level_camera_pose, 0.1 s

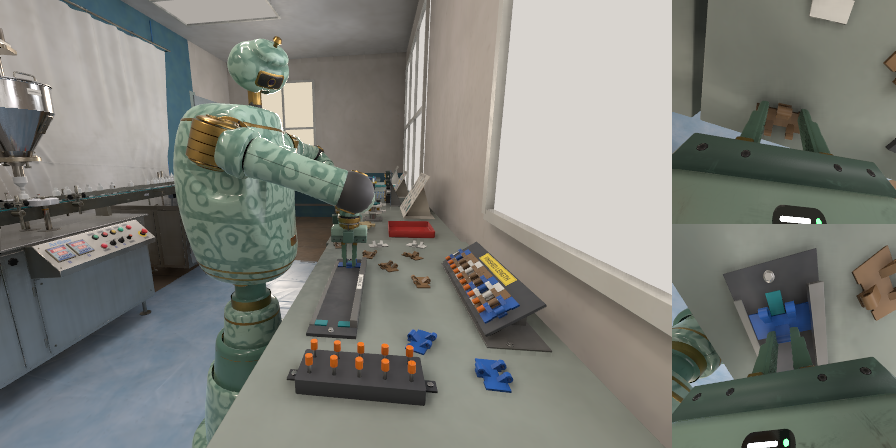R 38 338 967, -1 100 2, 99 1 -14, 19. L 26 346 1248, -1 100 0, 3 0 -100, 42. Base. Camera 365, 0 21 98, 100 2 0
R509584492499600502599501486019 L506586562499600500503500400042 B500500500

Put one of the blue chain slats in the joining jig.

R510585492499600502599501486035 L507587562499600500503500400014
